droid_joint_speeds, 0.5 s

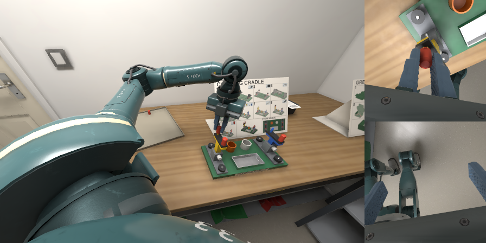R joints -4 124 30 113 131 -97 36, 329 -319 321, 0 0 -100, 0 -100 0, 110. L joints 96 55 -82 110 -82 101 -110, 421 242 171, -1 0 -100, 25 -97 0, 16. Torso joints 326. Base. Head 49 37. Camera 86 66 468, 52 61 -60, 76 -65 0

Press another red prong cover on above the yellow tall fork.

[0.00, 0.00, 0.00, 0.00, 0.00, 0.00, 0.00, 0.00, 0.00, 0.01, -0.07, 0.01, -0.02, -0.06, -0.01, 1.00, 0.001, 0.000, 0.000, 0.000, 0.00, 0.00]
